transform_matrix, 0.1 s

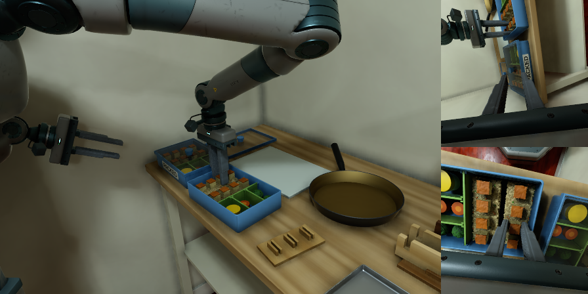R 380 -434 42, 0 0 -100, 75 66 0, 28. L 375 -139 157, 42 -79 -45, -25 37 -89, 30. Base. Camera -441 -532 512, 91 10 -41, 7 -99 -9
right matrix: -0.656 0.754 -0.001 0.380 0.754 0.656 -0.001 -0.434 0.000 -0.002 -1.000 0.042; gripper: 0.028
left matrix: -0.873 -0.248 0.420 0.375 -0.487 0.371 -0.791 -0.139 0.040 -0.895 -0.445 0.157; gripper: 0.030
base: 0.000 0.000 0.000

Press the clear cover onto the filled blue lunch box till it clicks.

right matrix: -0.656 0.755 0.000 0.380 0.755 0.656 -0.002 -0.434 -0.001 -0.002 -1.000 0.059
